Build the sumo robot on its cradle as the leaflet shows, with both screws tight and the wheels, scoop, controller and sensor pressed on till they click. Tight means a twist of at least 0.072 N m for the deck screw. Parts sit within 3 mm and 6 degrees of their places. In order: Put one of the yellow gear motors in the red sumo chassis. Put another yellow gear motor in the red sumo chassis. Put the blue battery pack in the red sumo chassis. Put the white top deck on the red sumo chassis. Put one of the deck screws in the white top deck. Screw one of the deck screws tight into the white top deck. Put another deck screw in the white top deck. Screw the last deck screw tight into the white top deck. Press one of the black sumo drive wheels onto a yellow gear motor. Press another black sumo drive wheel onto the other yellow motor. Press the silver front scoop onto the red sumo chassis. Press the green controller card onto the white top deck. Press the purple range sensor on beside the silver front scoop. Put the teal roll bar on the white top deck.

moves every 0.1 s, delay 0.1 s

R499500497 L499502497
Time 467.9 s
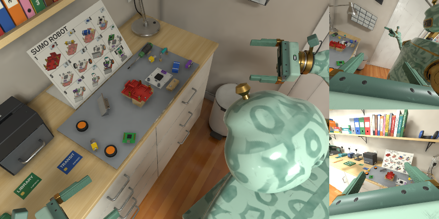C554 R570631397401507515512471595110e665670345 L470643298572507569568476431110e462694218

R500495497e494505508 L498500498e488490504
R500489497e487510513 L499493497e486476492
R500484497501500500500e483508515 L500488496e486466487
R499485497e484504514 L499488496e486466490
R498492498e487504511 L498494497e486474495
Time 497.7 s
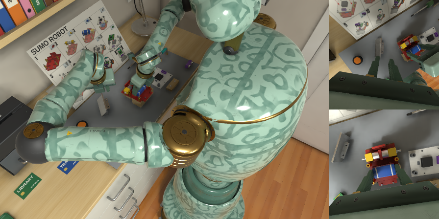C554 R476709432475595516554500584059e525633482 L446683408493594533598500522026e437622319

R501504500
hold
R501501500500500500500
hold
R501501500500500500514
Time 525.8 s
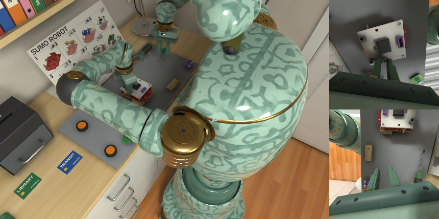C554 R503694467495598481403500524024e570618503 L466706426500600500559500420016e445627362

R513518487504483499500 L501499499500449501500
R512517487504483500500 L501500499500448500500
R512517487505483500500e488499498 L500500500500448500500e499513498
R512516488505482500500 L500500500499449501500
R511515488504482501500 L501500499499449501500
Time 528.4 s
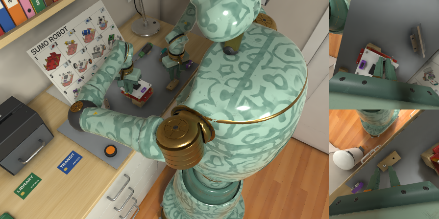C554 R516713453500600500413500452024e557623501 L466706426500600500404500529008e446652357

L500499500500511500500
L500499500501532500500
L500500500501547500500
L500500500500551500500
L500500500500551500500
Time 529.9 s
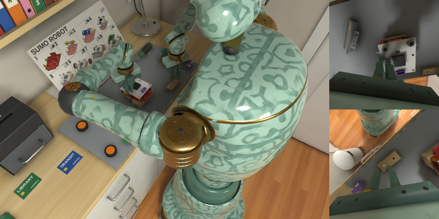C554 R516713453500600500413500451024e557623501 L466706426500600500589500546008e444634359

L500500500501551500500
L500500500501551500500
L500500500500551500500
L500500500500552500500
L500500500500552499500
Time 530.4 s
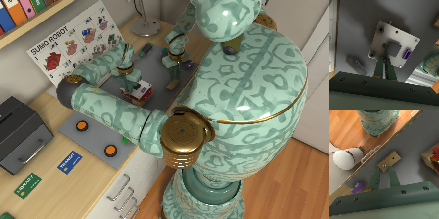C554 R516713453500600500413500452024e557623501 L466706426500600500588500452008e445629361

L500500500500552499500
L499500500500551499500
L499500500501551499500
L499500500501551500500
L499500500501551500500
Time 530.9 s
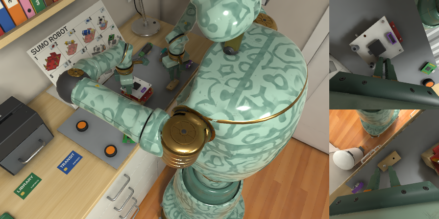C554 R516713453500600500413500452024e557623501 L466706426501600500509500400008e446625362

L499500500500551500500
L499500500500552500500
L499500500500551500500
L499500500500539500500
L499500500500519500500
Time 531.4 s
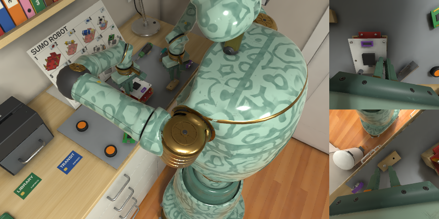C554 R516713453500600500413500452024e557623501 L466706426500600500422500437008e447621364

hold
hold
L499500500500500501514
L499500500501500501508
hold
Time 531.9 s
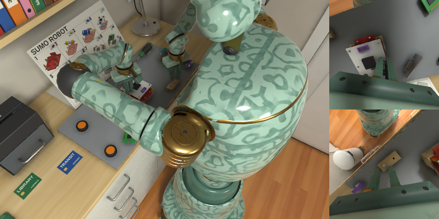C554 R516713453500600500413500452024e557623501 L466707426500600499413500451013e447621364

L501500499500499500500
L501500499500496500500
L501500500500478500500
L500500500499459500500
L500500500499450500500
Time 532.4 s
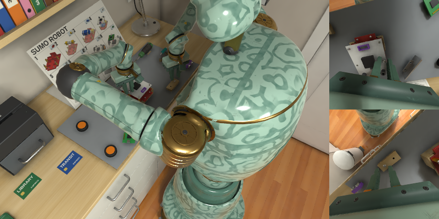C554 R516713453500600500413500451024e557623501 L466707426500600500420500440016e447621363

L500500500500448501500
L500500499500448501500e497509496
L500500499500449500500
L500500500500448500500
L500500500500448501500
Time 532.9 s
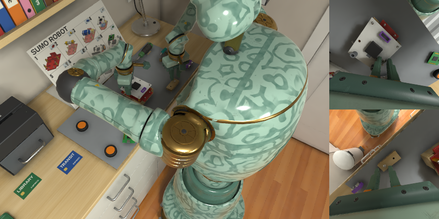C554 R516713453500600500413500452024e557623501 L466707426500600500504500400016e446625362

L500500500499448501500
L501500499500449501500
L501500499500449501500
L500500500500448500500
L500500500500448500500
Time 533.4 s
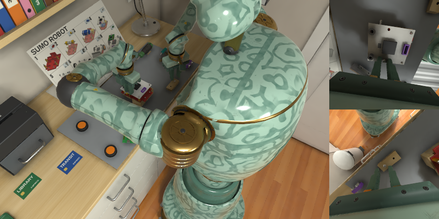C554 R516713453500600500413500451024e557623501 L466707426500600500585500448016e445629361

L500500499500449501500
L500500499499449501500
L501500500499449500500
L501500500500449500500
L500500499500449501500
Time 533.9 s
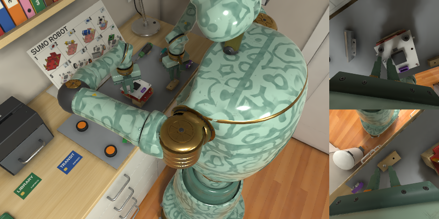C554 R516713453500600500413500451024e557623501 L466707426500600500591500542016e444634360

L500500499500449501500e500514497
L500500500500449501500
L500500500499448500500
L501500500499449500500
L501500500500448501500
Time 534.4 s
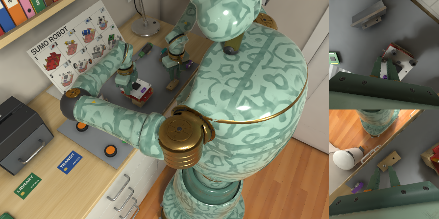C554 R516713453500600500413500452024e557623501 L466707426500600500516500599016e444640358

L501500500500448501500
L500500499499449501500
L500500499499449500500
L500500500500449500500
L500500500500452501500
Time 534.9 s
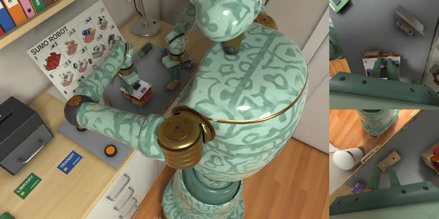C554 R516713453500600500413500451024e557623501 L466707426500600500427500568016e445647357

L501500500500470501500
L501500500500490500500
hold
hold
L500500499500501500484
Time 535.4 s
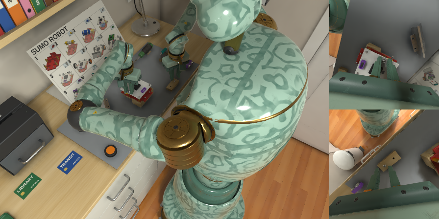C554 R516713453500600500413500452024e557623501 L466707426500600500404500528016e446651357

hold
L500500500
hold
L500500500500512500500
L500500500500532500500
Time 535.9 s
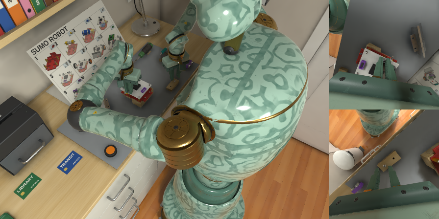C554 R516713453500600500413500452024e557623501 L466707426500600500404500529008e446651357

L500500500500547500500
L500500500500551500500
L500500500500551500500
L500500500501552499500
L500500500501552499500
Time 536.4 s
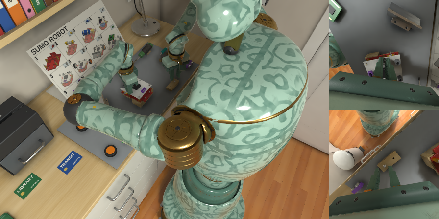C554 R516713453500600500413500451024e557623501 L466707426500600500455500589008e445644358

L500500500500552500500
L500500500500552500500
L500500500501552500500
L500500500501552500500
L500500499500552500500
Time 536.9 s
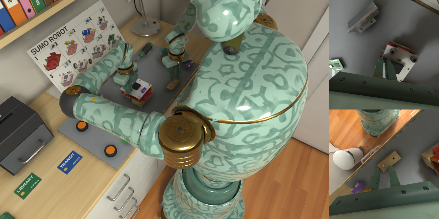C554 R516713453500600500413500451024e557623501 L466707426500600500549500587008e444637359

L500500499500551499500
L500500499500551499500
L500500499500552500500
L500500499500552500500
L500500499500551499500
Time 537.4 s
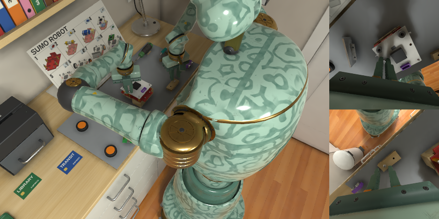C554 R516713453500600500413500452024e557623501 L466707426500600500600500507008e445631360

L500500499500551499500
L500500499500552499500
L500500499500551500500
L500500499500551500500
L500500500500551499500
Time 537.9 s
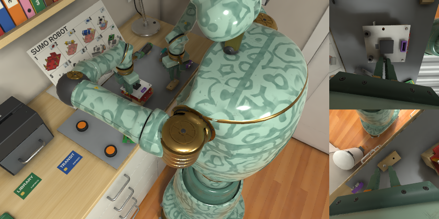C554 R516713453500600500413500452024e557623501 L466707426500600500561500421008e446626362

L500500500500552499500
L500500500501552500500
L499500499501552500500
L499500499500552500500
L500500500500551500500
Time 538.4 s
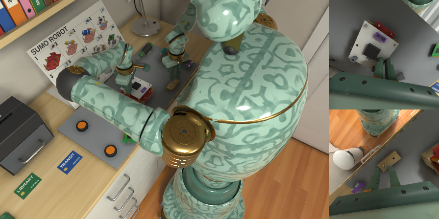C554 R516713453500600500413500451024e557623501 L466707426500600500468500405008e446623363

L500500500500551500500
L500500500500540500500
L500500500500519500500
L500500500500505500500
hold
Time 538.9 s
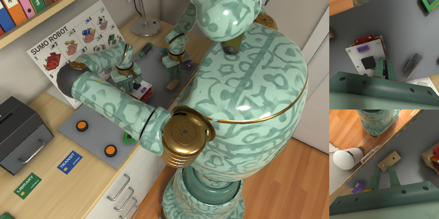C554 R516713453500600500413500451024e557623501 L466707426500600500412500452008e447621364

hold
L500500500500500500514
L500500500500500500508
hold
L500500499
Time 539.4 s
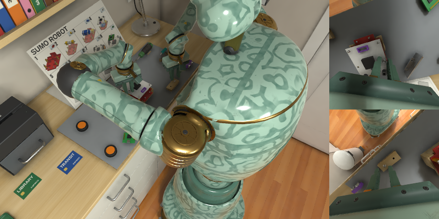C554 R516713453500600500413500451024e557623501 L466707426500600500412500453016e447621364

L500500499500488500500
L500500500500467500500
L500500500500453501500e498507498
L500500499499449501500
L501500499500448500500
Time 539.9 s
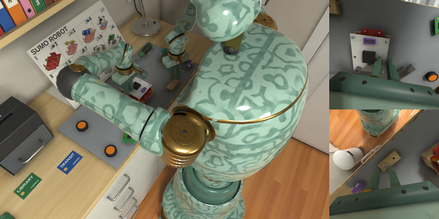C554 R516713453500600500413500452024e557623501 L466707426500600500447500415016e447622363

L500500500500449500500
L500500500500449501500
L500500500500448501500
L500500499500448500500
L500500499500448500500
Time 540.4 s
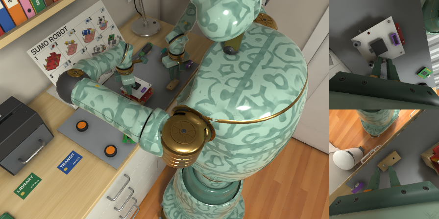C554 R516713453500600500413500452024e557623501 L466707426500600500541500409016e446625362

L500500500499449501500
L501500500499449501500
L501500500500448501500
L500500499500448500500e497513495
L500500499500448500500
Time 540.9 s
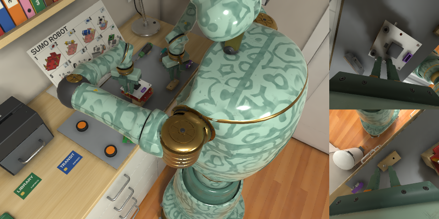C554 R516713453500600500413500451024e557623501 L466707426500600500599500483016e445629361

L500500499500449501500
L500500500499449501500
L501500500499448501500
L501500500500448501500
L500500499500449501500
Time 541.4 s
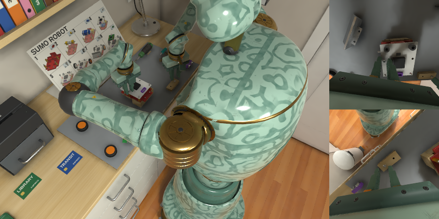C554 R516713453500600500413500452024e557623501 L466707426500600500569500572016e444635359

L500500499500449500500
L500500500500448500500
L500500500499449501500
L501500500499449501500
L501500500500449501500
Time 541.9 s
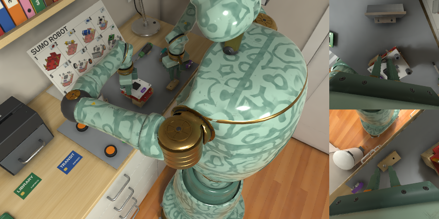C554 R516713453500600500413500452024e557623501 L466707426500600500479500598016e444641358

L500500499500449500500
L501500499500449500500
L500500500499448500500
L501500500499460500500
L501500500500481500500
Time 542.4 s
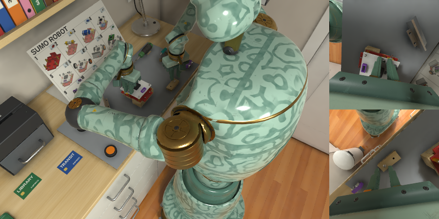C554 R516713453500600500413500452024e557623501 L466707426500600500408500539016e445648357

hold
hold
L500500499500500500484
hold
hold
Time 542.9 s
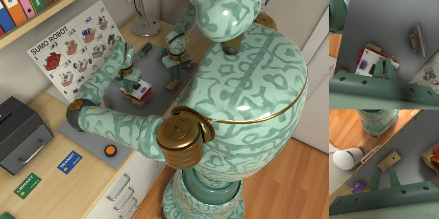C554 R516713453500600500413500452024e557623501 L466707426500600500404500530008e446650357

hold
L500500500500504500500
L500500500500522500500
L500500500500541500500
L500500499500550500500
L500500499500552500500
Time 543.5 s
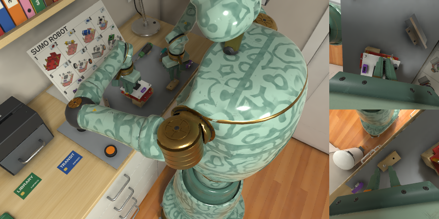C554 R516713453500600500413500451024e557623501 L466707426500600500419500558008e445647357

L500500499501552500500
L500500500501552500500
L500500500500551500500
L500500500500551500500
L500500500500552500500
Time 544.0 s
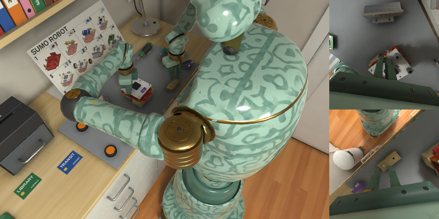C554 R516713453500600500413500451024e557623501 L466707426500600500504500600008e444640358

L500500500500552500500
L500500500501551499500
L500500500501551499500
L500500499500552500500
L500500500500552500500
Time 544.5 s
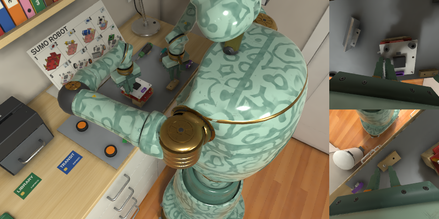C554 R516713453500600500413500451024e557623501 L466707426500600500585500553008e444634360

L500500500500551499500
L500500500500551499500
L500501500501552499500
L500501500501552499500
L500501500500552500500
